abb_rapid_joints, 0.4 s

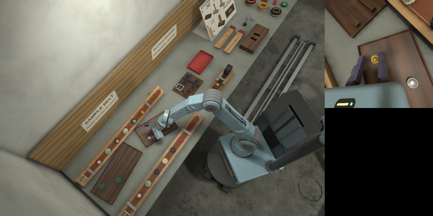R joints 40 39 14 105 90 26 42, 642 -233 45, 76 13 -64, 17 -99 0, 32. Torso joints 447. Base. Camera 639 283 1419, -9 -44 -89, -96 29 -5
MoveAbsJ [40.3,38.9,13.7,104.7,90.2,26.2,42.0], vmax, fine, tool0;
g_MoveTo 31.5;
Set_torso [446.7];
Set_base [0.0,0.0,0.0];

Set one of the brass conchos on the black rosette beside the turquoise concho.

MoveAbsJ [39.6,41.0,13.1,105.5,96.8,26.9,34.5], vmax, fine, tool0;
